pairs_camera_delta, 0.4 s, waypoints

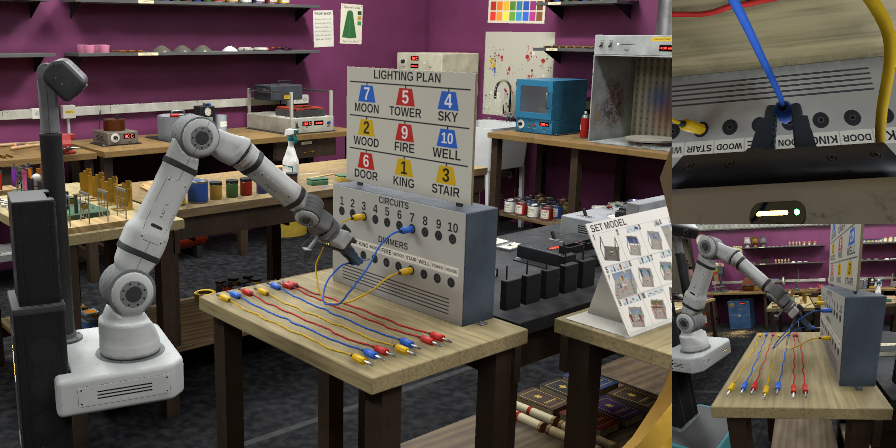R 52 99 2388, 55 61 57, -61 -17 77, 16. Base. Camera 1587, 0 -98 -22

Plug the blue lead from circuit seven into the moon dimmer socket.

position x=+0 y=-1 z=-1 rotation rx=+0.1 ry=+0.0 rz=+0.0 grip=-16 | base forward=+0 left=+0 turn_left=+0.0
